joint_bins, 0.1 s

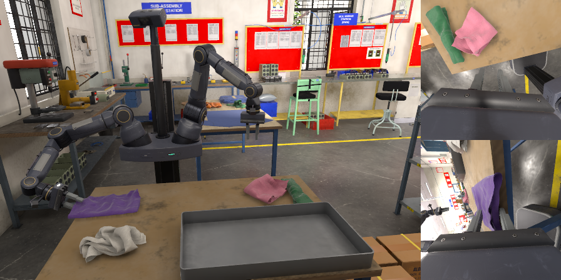R joints 73 85 63 62 -25 79 -22, 471 -344 23, 13 91 -41, -6 -40 -91, 38. L joints -24 23 -74 99 10 59 -70, 351 465 258, 0 0 -100, -34 -94 0, 30. Torso joints 579. Base. Camera 1581 164 665, -95 7 -32, 9 100 -3

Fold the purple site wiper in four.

128 128 128 127 128 129 127 35 128 128 128 128 128 128 128 69 128 128 128 128
